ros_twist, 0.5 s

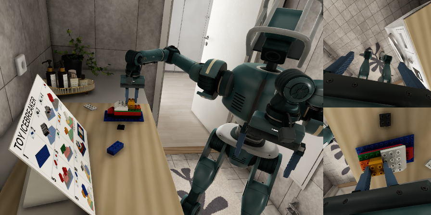R 215 -529 106, -1 0 -100, 68 -74 0, 30. L 438 79 222, 0 0 -100, 0 -100 0, 110. Base. Camera 957 57 562, -78 -43 -45, -53 84 12

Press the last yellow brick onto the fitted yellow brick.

right_twist: {linear: {x: -0.001, y: -0.001, z: 0.005}, angular: {x: 0.00, y: 0.00, z: 0.00}}
right_gripper: {position: 0.020}
left_twist: {linear: {x: 0.000, y: 0.000, z: 0.000}, angular: {x: 0.00, y: 0.00, z: 0.00}}
left_gripper: {position: 0.110}
cmd_vel: {linear: {x: 0.000, y: 0.000}, angular: {z: 0.000}}
